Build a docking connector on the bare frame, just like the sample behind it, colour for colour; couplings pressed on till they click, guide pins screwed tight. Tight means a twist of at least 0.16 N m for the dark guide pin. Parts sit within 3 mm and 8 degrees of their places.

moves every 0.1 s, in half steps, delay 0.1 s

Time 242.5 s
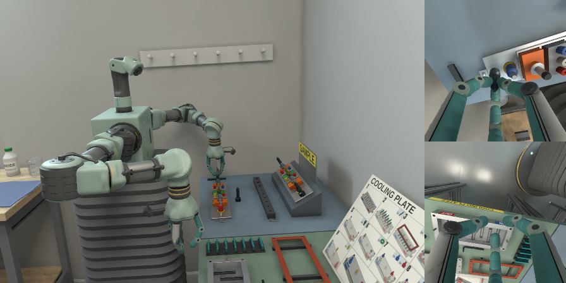C515 R473636466500600500529500596030t500478647i520512647m480512647e409572435 L499653655501600500513500401007t500511646i512493646m490495646e461584714

L501502503501664498500
L501502503501664498500
L501502503501662498500
L501502503500662500500
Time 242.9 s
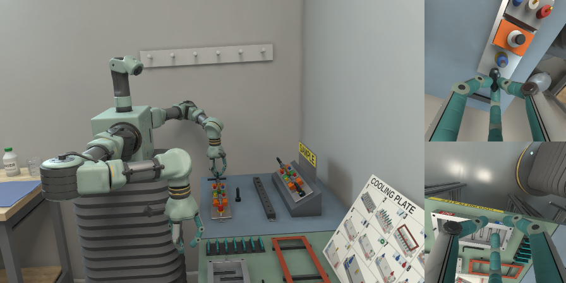C515 R473636466500600500529500596030t500478647i520512647m480512647e410572435 L499653655501600499433500426007t500511646i512493646m490495646e461579714

L502502501500662500500t501485491m521508486
L500502500503664499500
L500502500501656498500
L500500500501616498500
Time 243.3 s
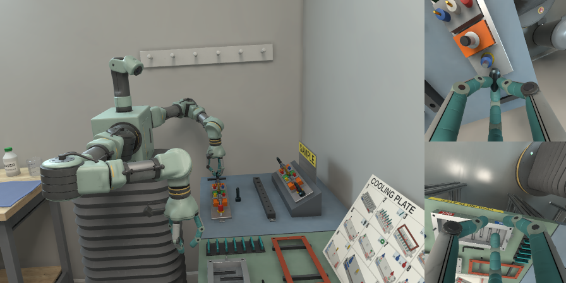C515 R473636466500600500529500596030t500478647i520512647m480512647e410572435 L499653656500600499400500501007t500511646i512494646m490495646e462576713

L500500500500570500500
Lt501485492m521508487
Lt501485492
Lt501485492
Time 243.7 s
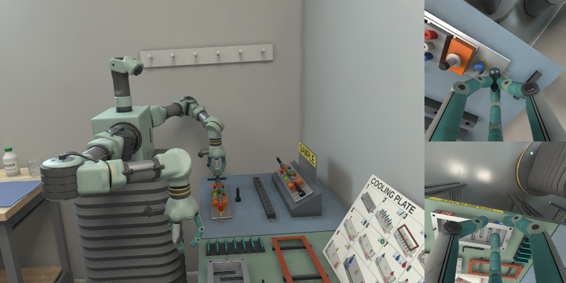C515 R473636466500600500529500596030t500478647i520512647m480512647e409572435 L499653656500600499413500549008t500511646i512494646m490495646e463574713

Lt501484492
Lt501488494i484510490m516506491
Lt500496498i494504497m506502497
L497500501500496500500t500501500i501500500m499500500
L497500501500480500500t500502500i502499500m498499500
L497500501501456498500t500503500i503498500m498498500
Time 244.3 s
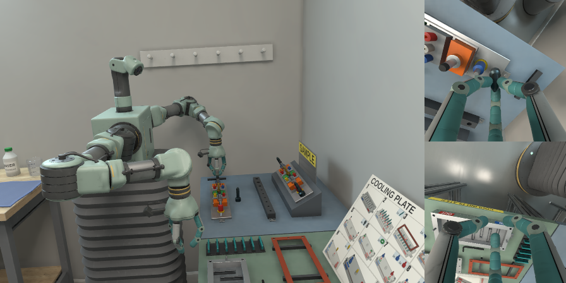C515 R473636466500600500529500596030t500478647i520512647m480512647e409572435 L499653656500600499414500550010t500513646i512493646m489495646e463573713

L497500501501418498500t500503500i503498500m498498500
L497498501501382498500i502499500
L497498501500356500500t500502500m497498500e499516502
L499498502500344500500
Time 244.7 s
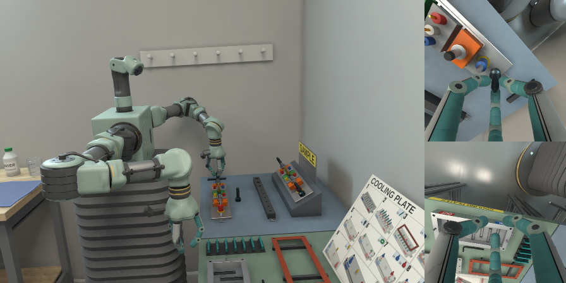C515 R473636466500600500529500596030t500478647i520512647m480512647e409572435 L499653655500600500402500519017t500516646i515491646m487493646e463575713

L499498502498340499500t500501500
L499498502498338499500t500501500i500499500
L499498502498338499500
L497498501497338501500
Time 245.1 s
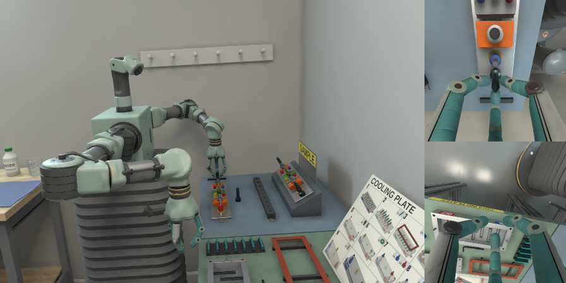C515 R473636466500600500529500596030t500478647i520512647m480512647e409571435 L499653656501600500420501440019t500518646i516491646m484491646e462578714

L497498501499338502500
L497498501500338500500
L497498501500340500500
L497498501500340500500
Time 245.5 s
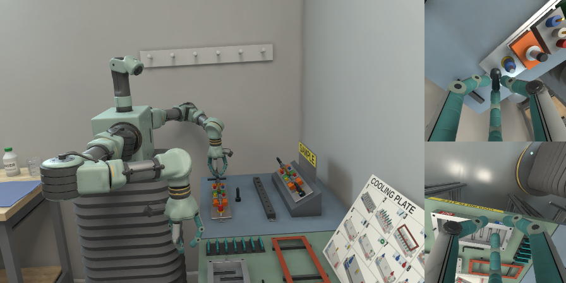C515 R473636466500600500529500596030t500478647i520512647m480512647e409571435 L499653656500600500493500400020t500518646i516491646m484491646e461582714

L499498502498340499500
L499498502498338499500
L499498502498338499500
L497498501500338500500e498522499
